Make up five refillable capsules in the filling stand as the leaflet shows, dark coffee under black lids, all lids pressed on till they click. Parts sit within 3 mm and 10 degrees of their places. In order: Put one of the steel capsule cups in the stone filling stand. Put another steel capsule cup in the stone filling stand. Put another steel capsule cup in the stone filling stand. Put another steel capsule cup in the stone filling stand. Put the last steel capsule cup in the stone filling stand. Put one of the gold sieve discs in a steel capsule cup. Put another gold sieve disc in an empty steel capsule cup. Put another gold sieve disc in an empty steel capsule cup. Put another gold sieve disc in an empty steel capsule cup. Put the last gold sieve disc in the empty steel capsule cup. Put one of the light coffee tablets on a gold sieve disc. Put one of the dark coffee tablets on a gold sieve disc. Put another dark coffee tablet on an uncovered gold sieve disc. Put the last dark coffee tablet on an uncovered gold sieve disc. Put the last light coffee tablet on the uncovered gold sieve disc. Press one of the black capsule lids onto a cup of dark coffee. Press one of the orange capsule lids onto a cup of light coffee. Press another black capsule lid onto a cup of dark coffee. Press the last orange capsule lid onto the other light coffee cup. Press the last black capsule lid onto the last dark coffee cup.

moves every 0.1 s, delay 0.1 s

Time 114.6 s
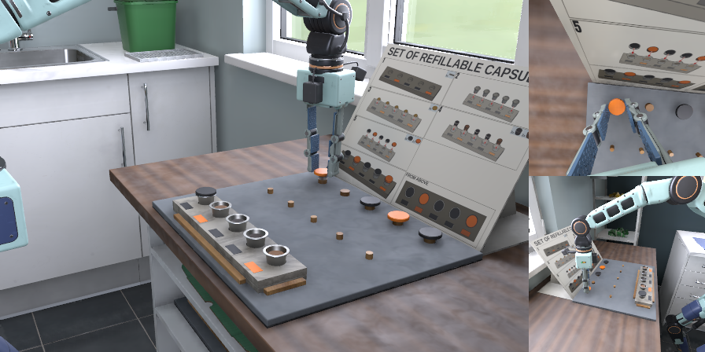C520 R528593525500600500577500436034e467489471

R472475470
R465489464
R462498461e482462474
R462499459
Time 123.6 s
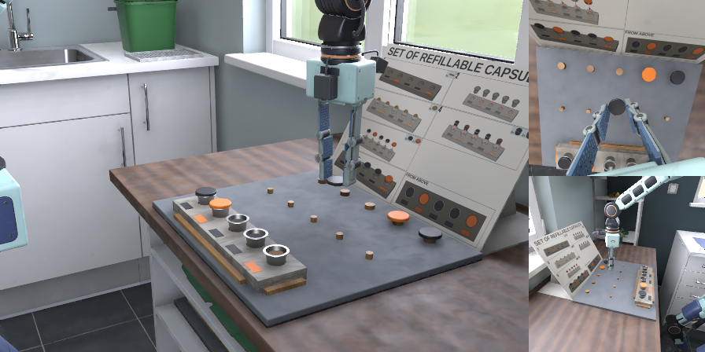C520 R527583483501600500577500436034e462464446

R454500476
R454501475
R454501475
R456502477
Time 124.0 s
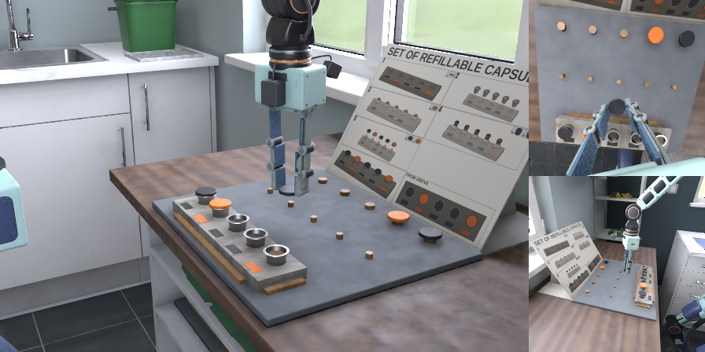C520 R507583472501600500577500436034e450452440

R459505479
R472508485
R485509492
R494506496
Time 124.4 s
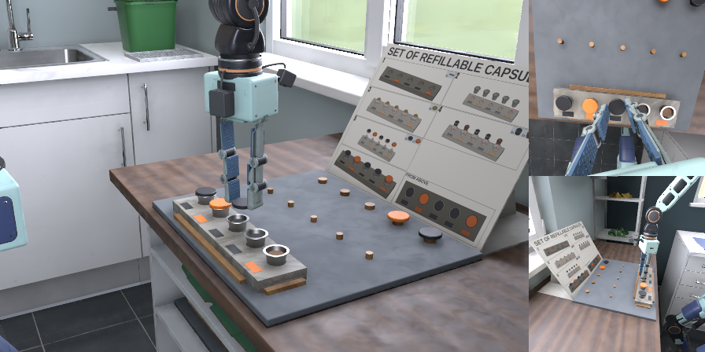C520 R491585463501600500577500436034e442446436

hold
R500500500
hold
hold
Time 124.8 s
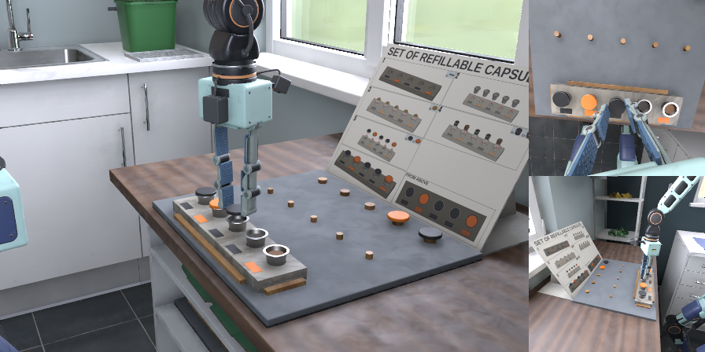C520 R489586462500600500577500436034e442446436

hold
R500504500
R500507500
R500506500
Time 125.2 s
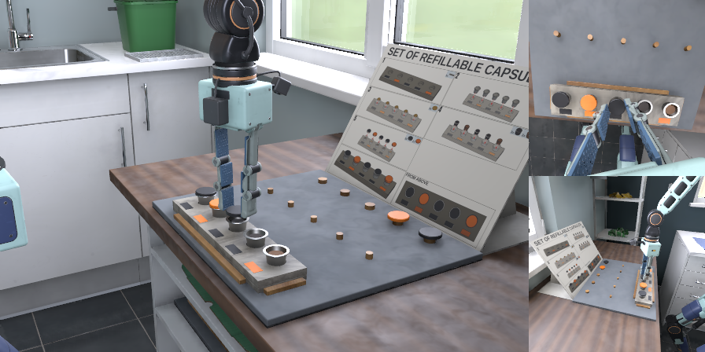C520 R489587462500600500577500436034e442446437

R501504500
R500505499
R500508500
R500510500
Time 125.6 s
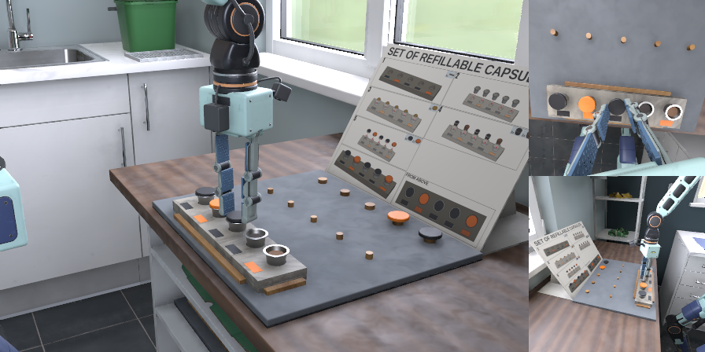C520 R489589462500600500577500436034e444447437

R500512500
R500512500
R500510500
R500505500
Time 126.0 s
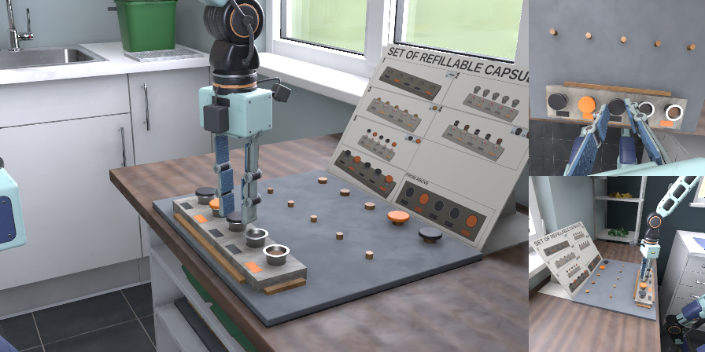C520 R489590462500600500577500436034e445448437

R500499500
R500494500
R500490500
R499492500
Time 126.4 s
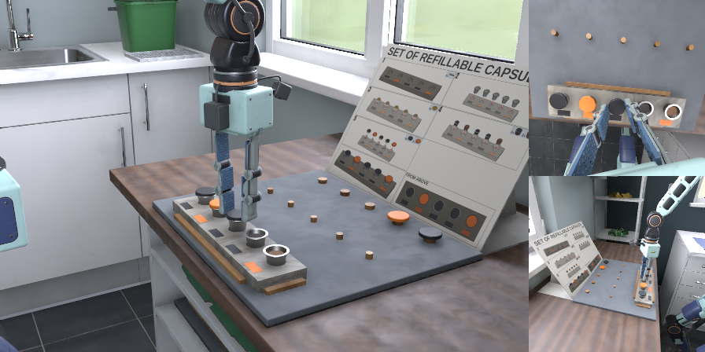C520 R489588462500600500577500436034e444447437

R500496500
hold
hold
hold
R500505500
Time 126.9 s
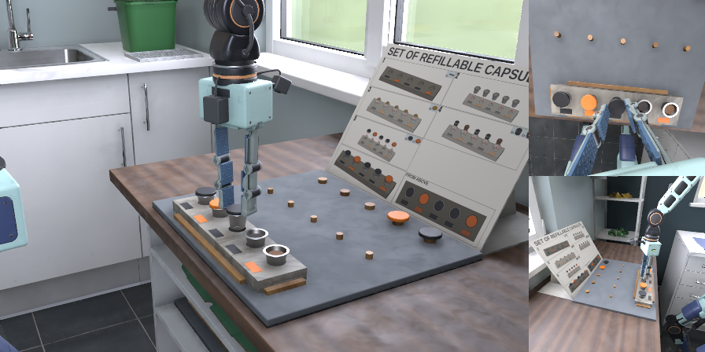C520 R489586462500600500577500436034e442446436

R500509500
R500508500
R500504500
hold
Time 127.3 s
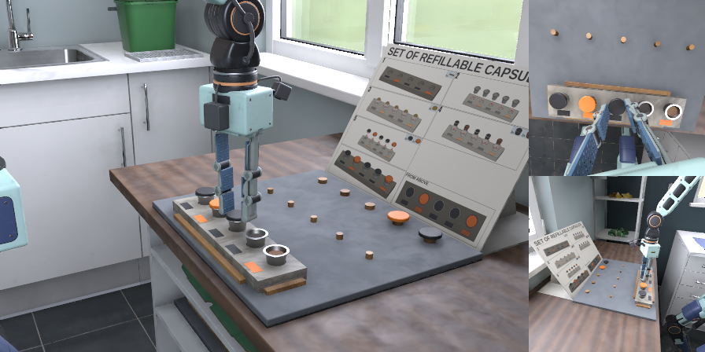C520 R489589462500600500577500436034e444447437

R500501500500500500515
hold
hold
hold
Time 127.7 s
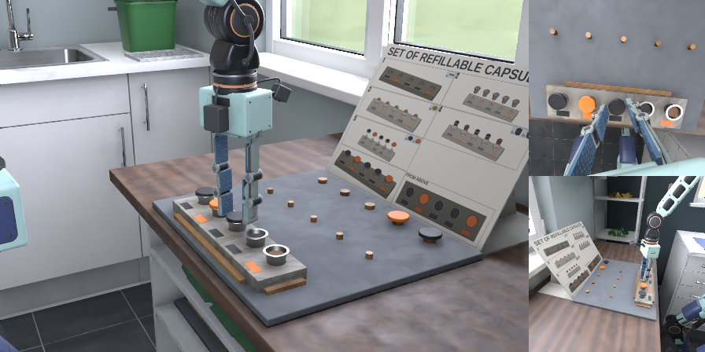C520 R489590462500600500577500436045e444447437

hold
hold
R501493500
R504486501
R520483504500500500503
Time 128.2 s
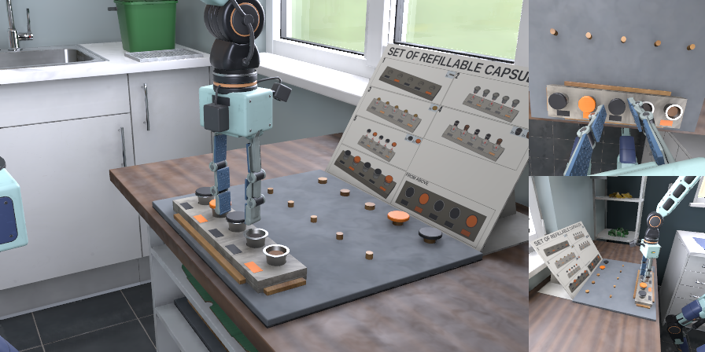C520 R489589462500600500577500436049e444447437

R539484508
R549490511
R552496511
R554500511
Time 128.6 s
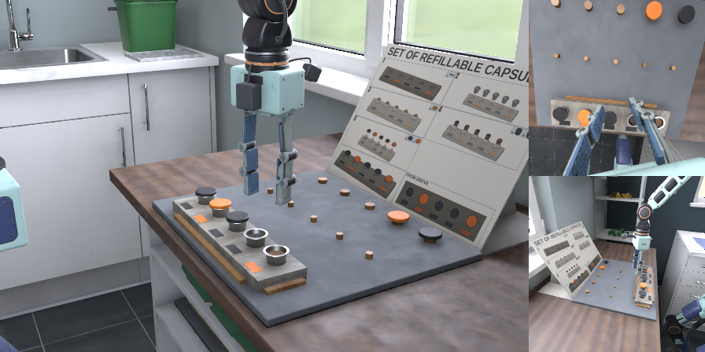C520 R503582465499600500577500436052e448449437

R554501511e532526504
R554500512e531528504
R553500511
R553501512
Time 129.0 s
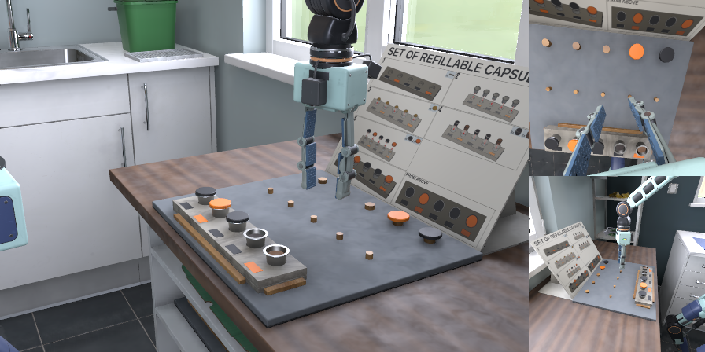C520 R527582470499600500577501436052e462461440

R552504511
R547513510
R539522509
R524523506
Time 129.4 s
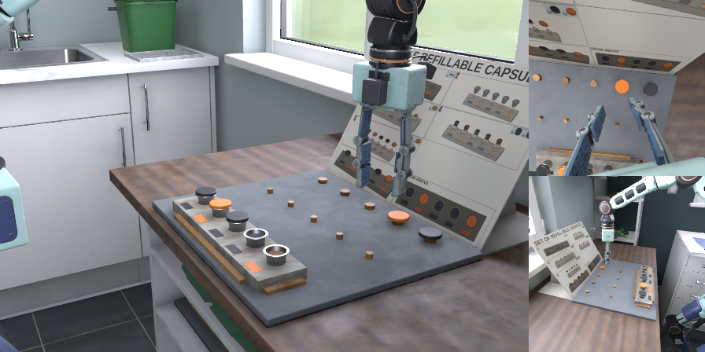C520 R548585475498600500577501436052e475479444

R510518502
R503509500
hold
hold
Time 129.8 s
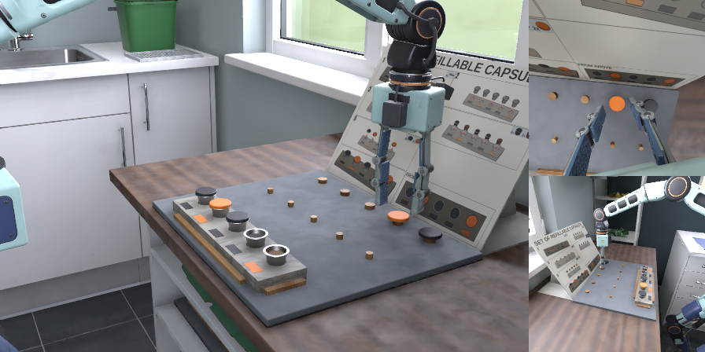C520 R555592476499600500577500436052e480489446

R500500500
R500501500
R500506500
R500511500
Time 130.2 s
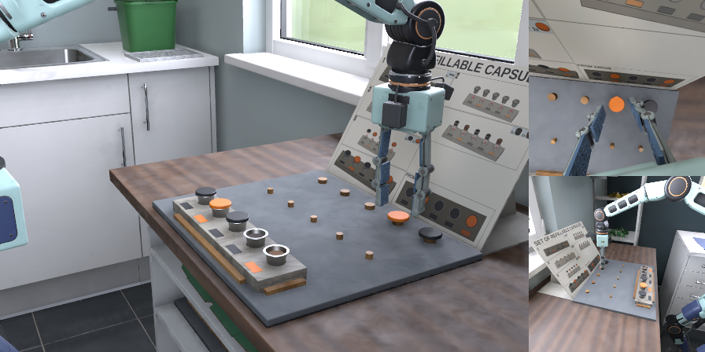C520 R555593476500600500577500436052e479489446

R500510500
R500505500
hold
hold
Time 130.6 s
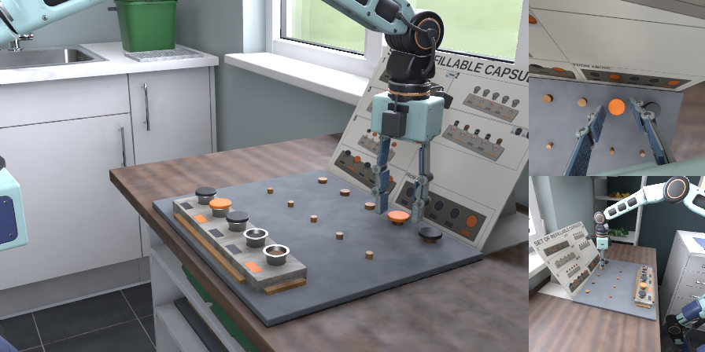C520 R555596476500600500577500436052e480491446

R500500500500500500473
hold
hold
hold
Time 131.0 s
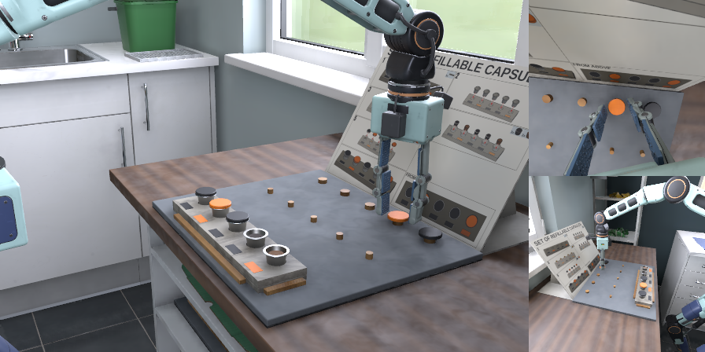C520 R555596476500600500577500436041e480491446

hold
hold
hold
hold
R500493500
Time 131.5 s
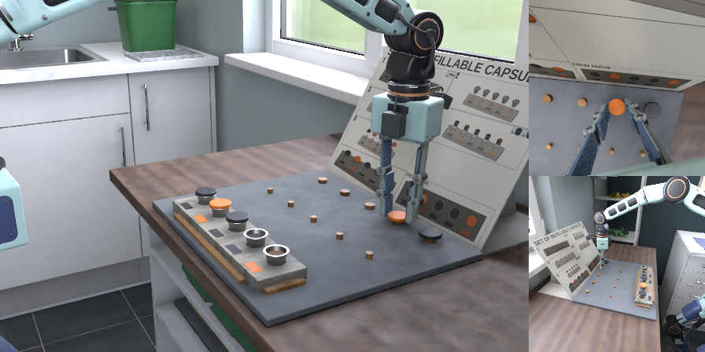C520 R555596476500600500577500436034e480491446

R498485499
R490474492
R480469484
R469475475
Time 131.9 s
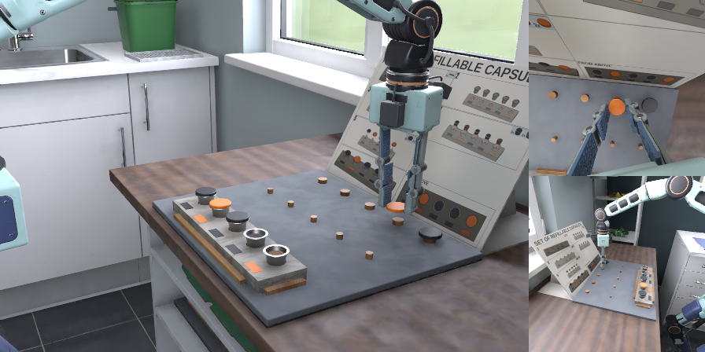C520 R553590475500600500577500436034e478485445

R462489470
R460498468
R459499468
R458500467
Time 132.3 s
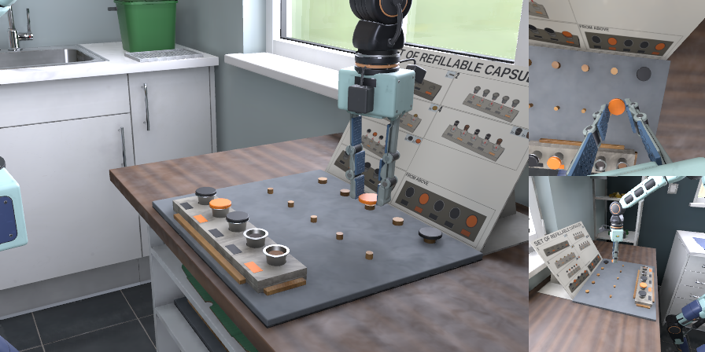C520 R538583463501600500577500436034e467466437

R458501466
R459503467
R460504468
R461506469
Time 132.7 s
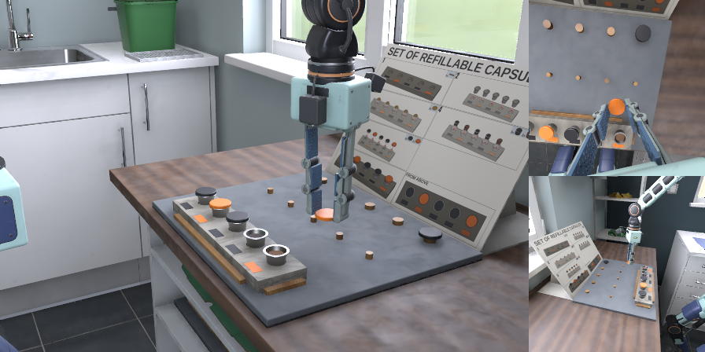C520 R520584448501600500577500436034e457455429

R464507471
R473506478
R483504486
R493502494
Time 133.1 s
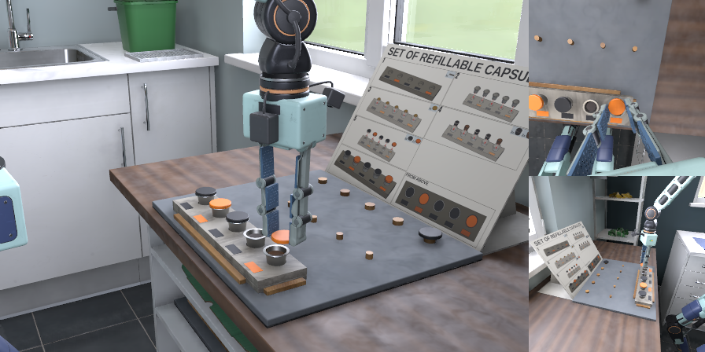C520 R505586436500600500577500436034e449449424

hold
R500500500
hold
hold
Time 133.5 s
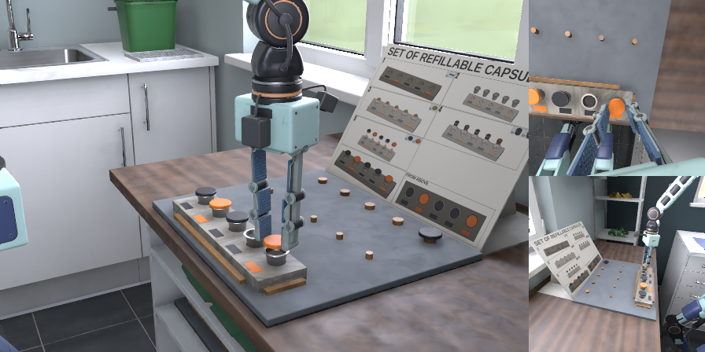C520 R504587434500600500577500436034e449448423

R500503500
R500506501
R500506501
R500504500
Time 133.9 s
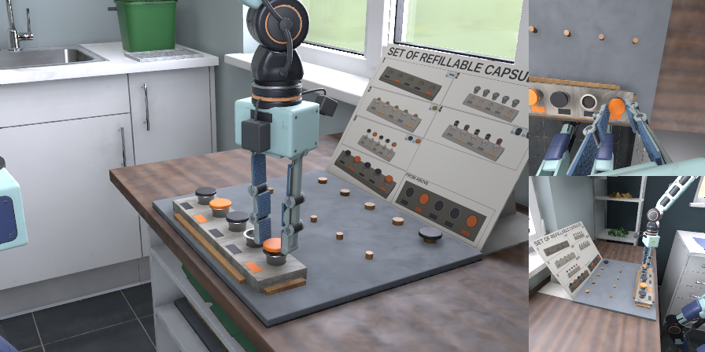C520 R503589435500600500577500436034e450449423

R500505500
R501508500
R500510500
R500512500
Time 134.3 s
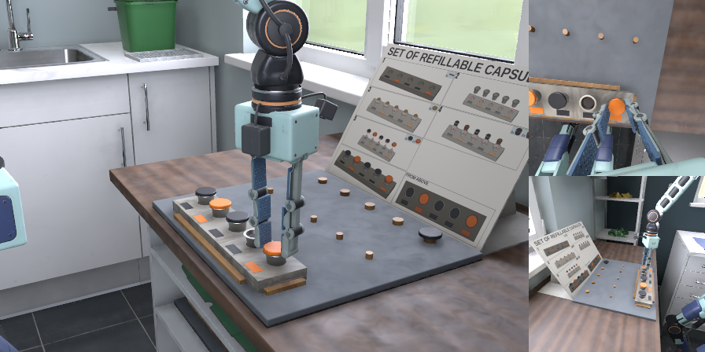C520 R504590435500600500577500436034e451450424

R500512500
hold
R500506500
R500500500
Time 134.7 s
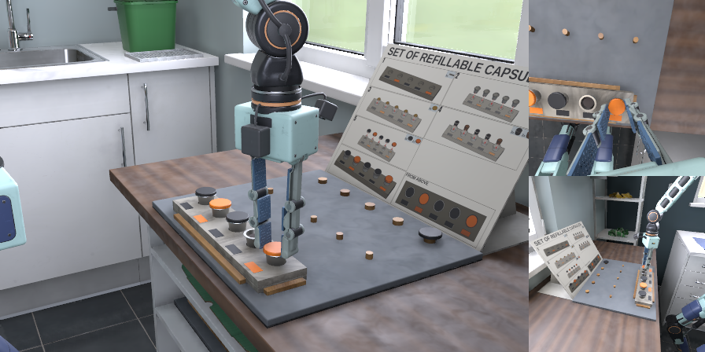C520 R504590434500600500577500436034e451450424

R500494500
R500490500
R500492500
R500497500
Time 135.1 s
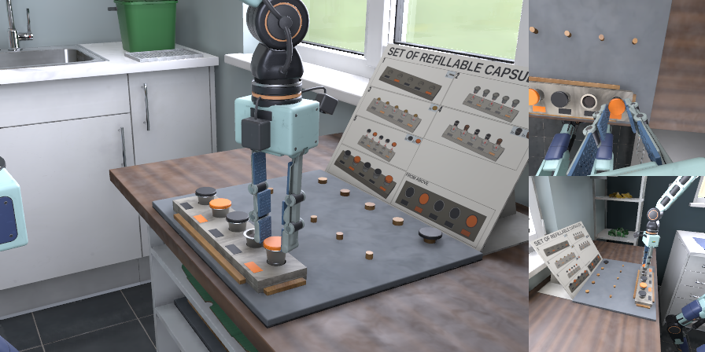C520 R504587434500600500577500436034e449449424

hold
hold
R500504500
R500508500
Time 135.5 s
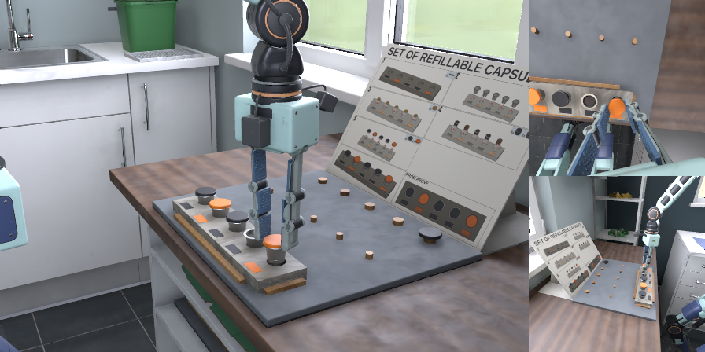C520 R504587434500600500577500436034e449448423

R500508500
R500505500
R500502500
R500501500500500500515
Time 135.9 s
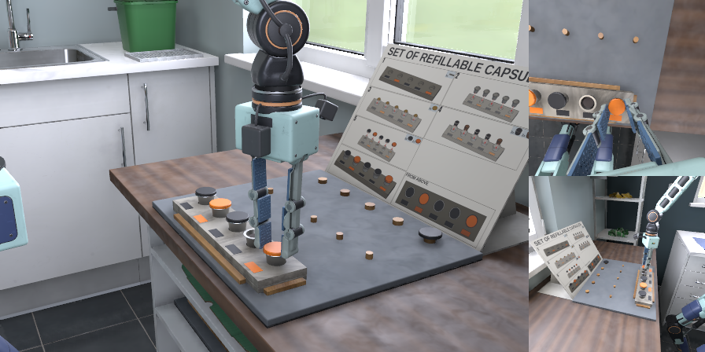C520 R504590434500600500577500436034e451450424

hold
hold
hold
hold
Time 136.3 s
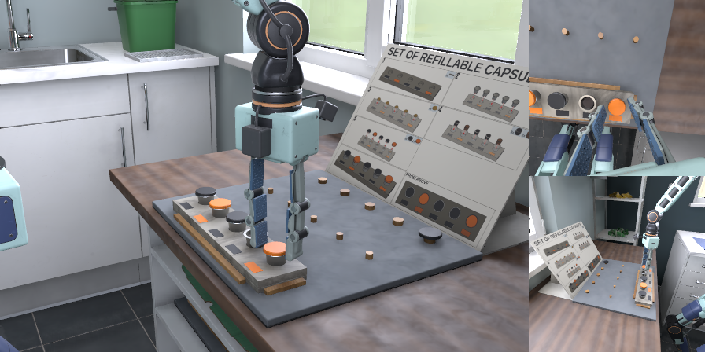C520 R504590434500600500577500436049e451450424

hold
R500493500
R504486502
R519482508500500499503
R535484514
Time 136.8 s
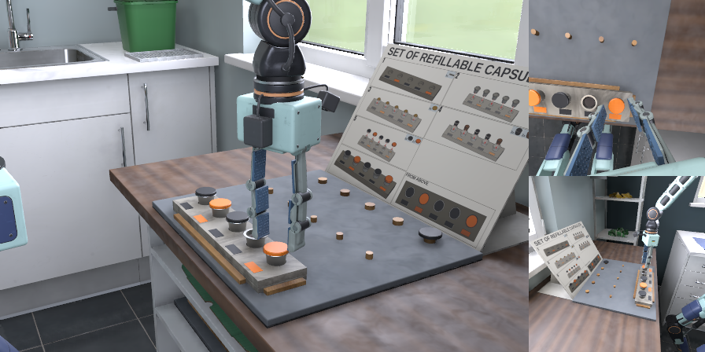C520 R505586435500600500577500436049e449449424

R545490519
R548496520
R549499520
R549500520
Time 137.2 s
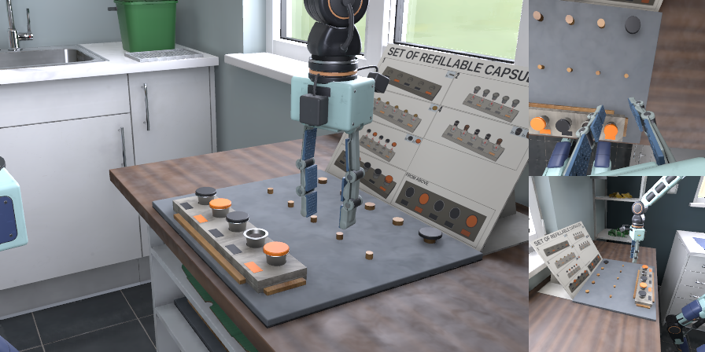C520 R525582443500600500577500436052e457454427

R549500520
R548501520
R549501520
R549504520
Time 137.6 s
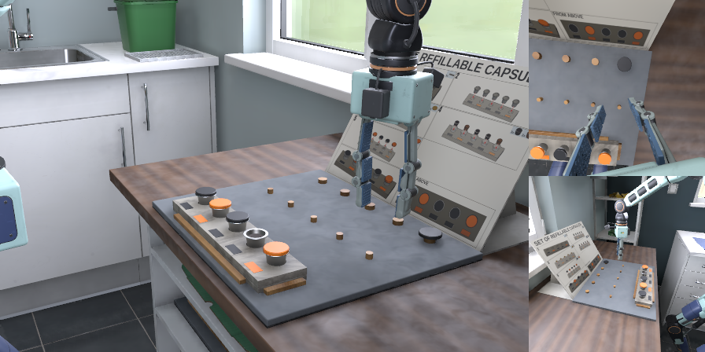C520 R546582452499600500577500436052e469468432

R544513518
R536522515
R522523509
R510518503
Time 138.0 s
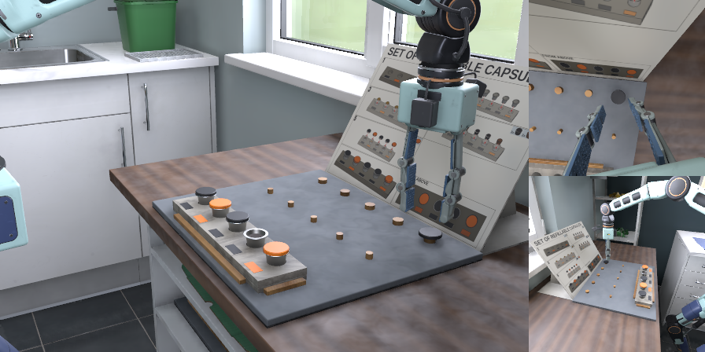C520 R562589460499600500577501436052e481489437

R504509500
R501503500
hold
hold
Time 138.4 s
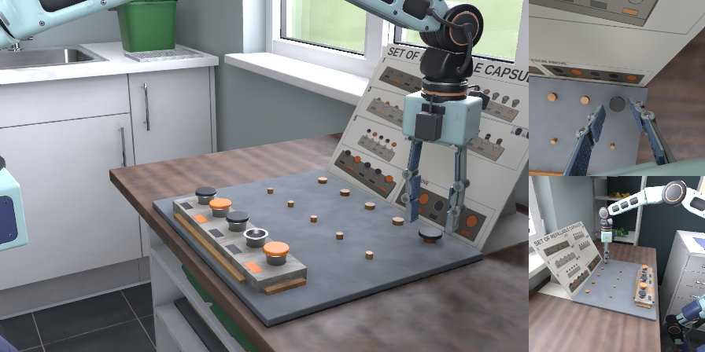C520 R564593460500600500577500436052e483494438

R501506499
R501511499
R501510499
hold
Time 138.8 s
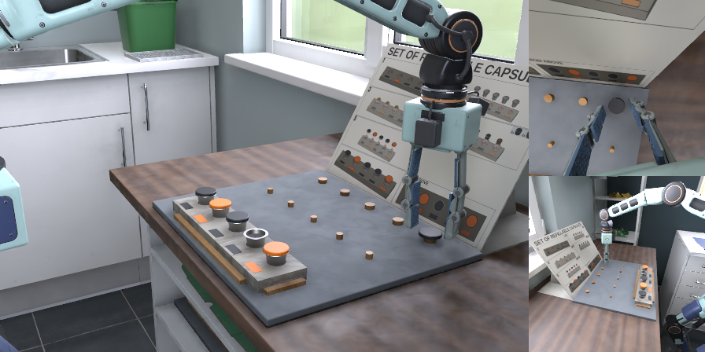C520 R564595460500600500577500436052e484495438

R500501500
R500501500500500500473
hold
R500500500
hold
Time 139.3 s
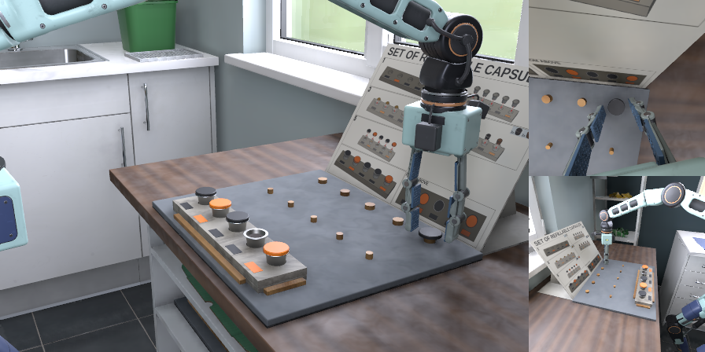C520 R564596460500600500577500436052e484496438

hold
hold
hold
hold
hold
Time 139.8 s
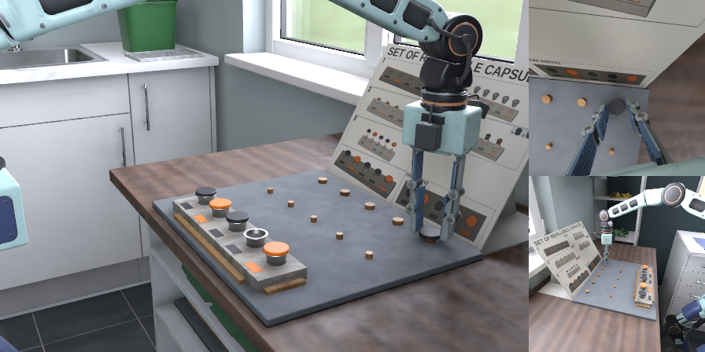C520 R564596460500600500577500436035e484496438

hold
hold
hold
R499493500
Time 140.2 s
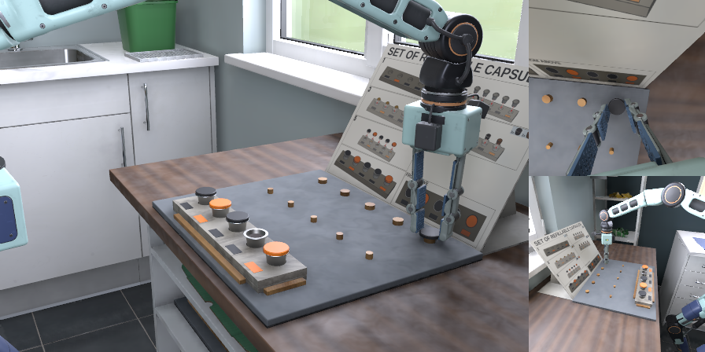C520 R564596460500600500577500436034e484496438

R497485500
R486473498
R473468495
R459474493
